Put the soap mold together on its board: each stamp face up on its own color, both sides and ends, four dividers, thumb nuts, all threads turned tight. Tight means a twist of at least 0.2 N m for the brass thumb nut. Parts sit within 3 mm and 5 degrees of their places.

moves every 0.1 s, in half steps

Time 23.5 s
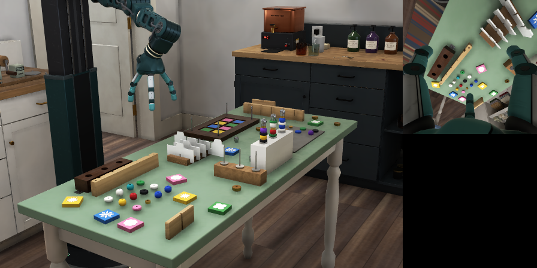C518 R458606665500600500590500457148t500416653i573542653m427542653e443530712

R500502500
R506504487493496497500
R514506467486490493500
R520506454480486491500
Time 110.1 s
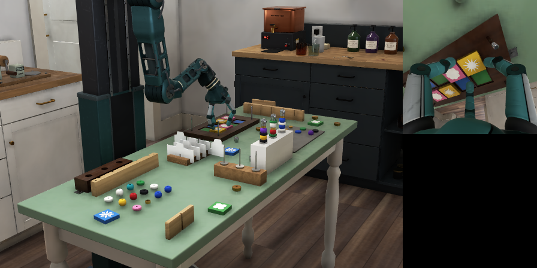C518 R515653752504600506400503507063t500460652i534520653m465520652e460604696

hold
hold
hold
hold
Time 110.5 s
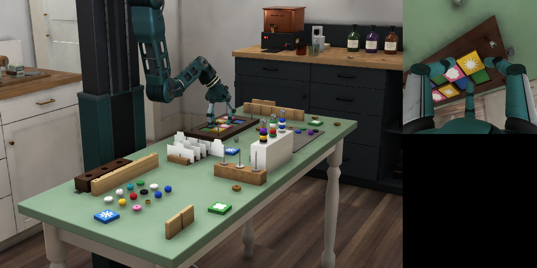C518 R515651752502600503400501507063t500460652i534520653m466520653e461604697

R504486496500506500500t500497501i503502500m497502500
R512468490500514500500
R526448481499526499500t500498500
R540434469499540499500
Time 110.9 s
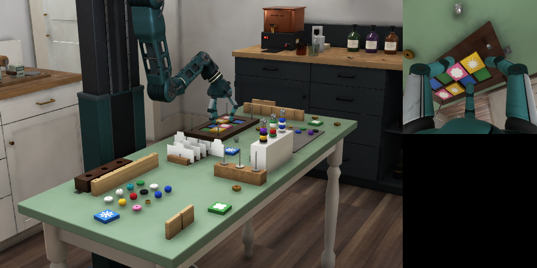C518 R517646750502600503401501514068t500457653i536521652m463521653e462604699

R562432446499562501500
R582438426500580500500
R597444424503578491500
R604446428504568484500
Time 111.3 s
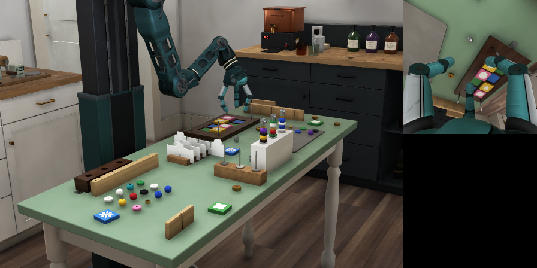C518 R536630735506600503424502565069t500457652i537521652m463522653e473600704

R607448428504558479500
R604448422502552477500
R597448415502548477500
R590450409502546477500
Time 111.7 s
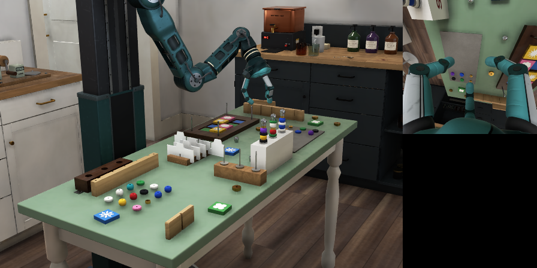C518 R559618717522598501457509590069t500457652i537521652m463522653e487595704

R582450399499544477500
R572450392498544479500
R561452387498544482500
R553456380498544482500
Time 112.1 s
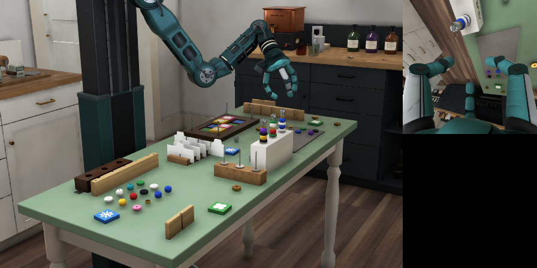C518 R575609697534594493487512598069t500457652i537521652m463522653e499590699

R546468373501546482500
R539480369505550480500
R532490365509552479500
R525500364514552477500
